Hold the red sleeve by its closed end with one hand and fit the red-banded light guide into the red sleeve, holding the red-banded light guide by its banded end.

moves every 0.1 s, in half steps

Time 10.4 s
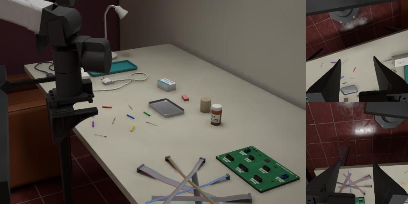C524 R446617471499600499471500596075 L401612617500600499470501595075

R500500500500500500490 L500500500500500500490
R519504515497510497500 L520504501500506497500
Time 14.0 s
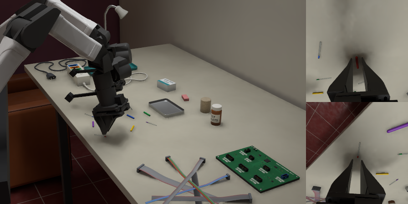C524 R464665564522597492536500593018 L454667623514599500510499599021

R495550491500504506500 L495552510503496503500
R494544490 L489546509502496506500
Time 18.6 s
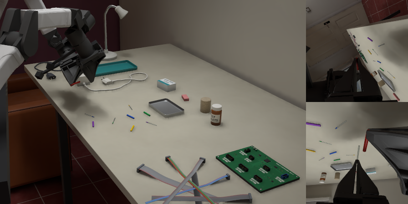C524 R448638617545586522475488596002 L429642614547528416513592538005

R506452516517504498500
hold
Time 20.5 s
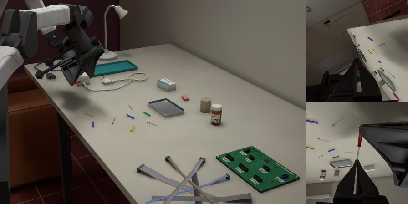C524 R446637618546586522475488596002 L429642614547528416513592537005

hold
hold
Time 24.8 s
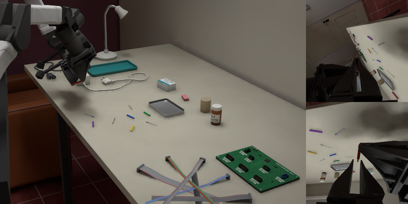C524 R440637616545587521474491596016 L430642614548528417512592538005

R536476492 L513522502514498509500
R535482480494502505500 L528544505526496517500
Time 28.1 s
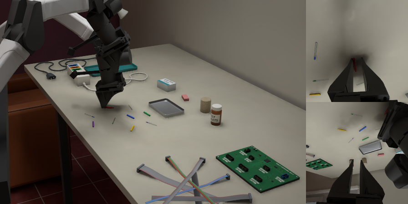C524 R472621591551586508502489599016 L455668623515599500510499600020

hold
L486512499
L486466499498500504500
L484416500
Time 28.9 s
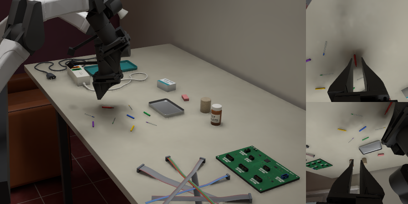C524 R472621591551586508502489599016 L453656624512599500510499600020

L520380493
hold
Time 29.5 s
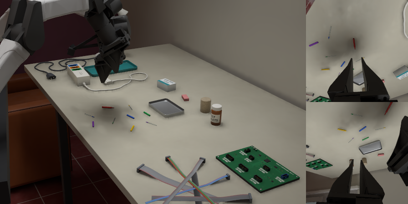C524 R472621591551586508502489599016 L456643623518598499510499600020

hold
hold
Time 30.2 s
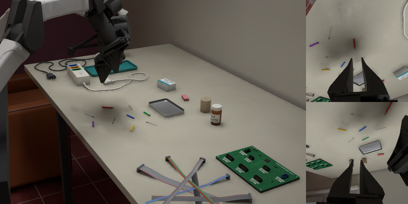C524 R472621591551586508502489599016 L455643623517598499510499600020

done
